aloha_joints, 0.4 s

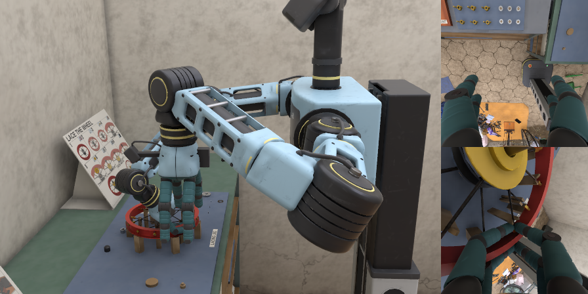R joints 89 3 -127 61 -59 99 11, 404 -120 86, -56 -39 -73, -55 -48 68, 0, tips 18 -8 129, 19 7 129, -19 5 129, -19 -5 129. L joints 97 88 -70 127 -72 111 -47, 331 341 334, 0 0 -100, 0 -100 0, 112, tips 19 66 131, 19 -66 131, -19 -66 131, -19 66 131. Torso joints 753. Base. Camera 201 1058 683, 8 -95 -30, -100 -8 -2
[1.702, 1.537, -1.220, 2.222, -1.262, 1.946, -0.826, 1.00, 0.019, 0.066, 0.131, 0.019, -0.066, 0.131, -0.019, -0.066, 0.131, -0.019, 0.066, 0.131, 1.555, 0.051, -2.208, 1.062, -1.029, 1.737, 0.189, 0.00, 0.018, -0.008, 0.129, 0.019, 0.007, 0.129, -0.019, 0.005, 0.129, -0.019, -0.005, 0.129, 0.753, 0.000, 0.000, 0.000]

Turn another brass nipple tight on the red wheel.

[1.701, 1.534, -1.221, 2.222, -1.263, 1.945, -0.824, 1.00, 0.019, 0.066, 0.131, 0.019, -0.066, 0.131, -0.019, -0.066, 0.131, -0.019, 0.066, 0.131, 1.692, 0.352, -2.158, 1.506, -1.130, 1.394, 0.115, 0.00, 0.018, 0.004, 0.123, 0.019, -0.014, 0.117, -0.019, -0.014, 0.118, -0.019, 0.013, 0.118, 0.754, 0.000, 0.000, 0.000]
